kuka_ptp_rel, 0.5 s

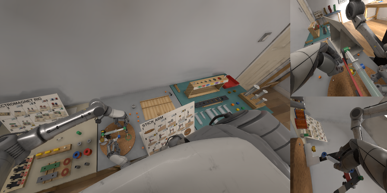R joints 11 6 -93 64 -100 -84 82, 354 100 115, 97 -14 -20, 25 67 70, 10, tips 16 37 134, 26 63 135, 7 63 135, -11 47 60. L joints 48 37 -73 109 87 -56 -24, 420 8 161, -31 4 -95, 14 99 0, 11, tips 16 -37 134, 25 -64 136, 7 -64 135, -11 -65 131. Torso joints 915. Base. Head -24 52. Camera 123 -30 827, 56 -25 -79, -41 -91 0

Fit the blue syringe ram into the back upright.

R: PTP_REL {A1 0.16, A2 0.18, A3 0.12, A4 0.24, A5 0.09, A6 0.15, A7 -0.02}
R: GRIP(0.0)
L: GRIP(10.5)
